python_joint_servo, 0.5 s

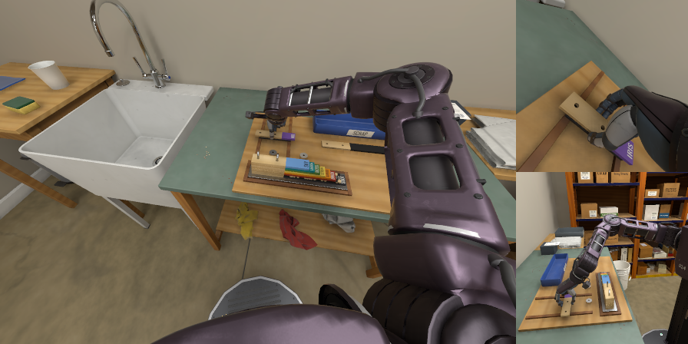R joints 105 31 -123 85 65 -58 86, 624 -159 886, 0 -1 -100, 94 -33 0, 29, tips 12 18 104, 20 59 105, 5 59 105, -8 35 48, -18 35 43. Torso joints 590. Base. Camera 126 -15 1304, 61 -11 -79, -18 -98 0
arm.servo_j([1.835, 0.533, -2.141, 1.488, 1.138, -1.019, 1.503])
arm.gripper.move(0.029)
arm.move_thumb(0.012, 0.018, 0.104)
arm.move_index(0.020, 0.059, 0.105)
arm.move_middle(0.005, 0.059, 0.105)
arm.move_ring(-0.008, 0.035, 0.048)
arm.move_little(-0.018, 0.035, 0.043)
torso.move(0.590)
base.move(0.000, 0.000, 0.000)

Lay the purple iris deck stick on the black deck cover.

arm.servo_j([1.878, 0.550, -2.124, 1.522, 1.167, -1.056, 1.484])
arm.gripper.move(0.042)
arm.move_thumb(0.012, 0.010, 0.104)
arm.move_index(0.020, 0.067, 0.105)
arm.move_middle(0.005, 0.067, 0.105)
arm.move_ring(-0.008, 0.034, 0.049)
arm.move_little(-0.018, 0.034, 0.044)
